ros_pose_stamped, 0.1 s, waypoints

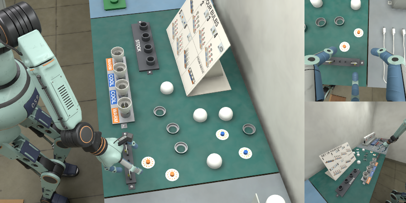R 516 -278 112, 54 18 -83, -8 -96 -26, 90, tips 0 -58 147, 44 26 147, -43 25 147. Base. Camera 710 -908 1265, -11 61 -78, 99 15 -2
pose: {position: {x: 0.5161, y: -0.2781, z: 0.1117}, orientation: {x: -0.953, y: 0.072, z: -0.272, w: 0.115}}
gripper: {position: 0.0903}
thumb: {thumb_x: 0.0000, thumb_y: -0.0579, thumb_z: 0.1468}
index: {index_x: 0.0444, index_y: 0.0261, index_z: 0.1469}
middle: {middle_x: -0.0433, middle_y: 0.0251, middle_z: 0.1467}
base: {forward: 0.0000, left: 0.0000, turn_left: 0.000}

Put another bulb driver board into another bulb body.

pose: {position: {x: 0.5167, y: -0.2779, z: 0.1121}, orientation: {x: -0.962, y: -0.002, z: -0.258, w: 0.086}}
gripper: {position: 0.0721}
thumb: {thumb_x: 0.0000, thumb_y: -0.0499, thumb_z: 0.1468}
index: {index_x: 0.0344, index_y: 0.0201, index_z: 0.1469}
middle: {middle_x: -0.0333, middle_y: 0.0191, middle_z: 0.1467}
